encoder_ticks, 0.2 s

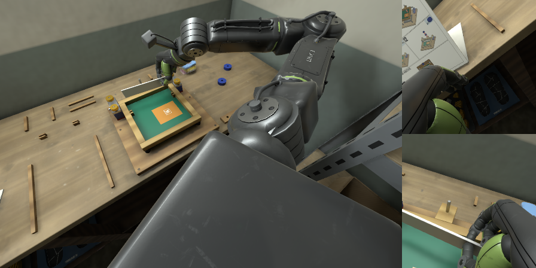R joints 56 95 -53 132 62 -59 83, 418 -354 912, 21 31 -93, 87 -49 4, 0, tips 19 37 106, 19 52 108, 7 45 63, -10 43 56, -22 42 51. L joints -15 52 36 133 74 -89 -4, 330 357 849, 0 -1 -100, -91 42 0, 96, tips 15 12 123, 21 -106 124, 4 -106 125, -13 -107 122, -28 -104 102. Torso joints 305. Base. Head -57 57. Camera 57 -59 1260, 29 -45 -84, -84 -54 0
2687,3133,1445,3548,2754,1375,2990,0,19,37,106,19,52,108,7,45,63,-10,43,56,-22,42,51,1878,2641,2462,3557,2893,1037,1998,96,15,12,123,21,-106,124,4,-106,125,-13,-107,122,-28,-104,102,305,0,0,2048,1397,2701

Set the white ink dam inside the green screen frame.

2662,3146,1415,3555,2738,1453,2960,0,20,47,101,21,42,101,7,45,63,-10,43,56,-22,41,51,1878,2641,2462,3557,2893,1037,1998,96,15,12,123,21,-106,124,4,-106,125,-13,-107,122,-28,-104,102,305,0,0,2048,1397,2699
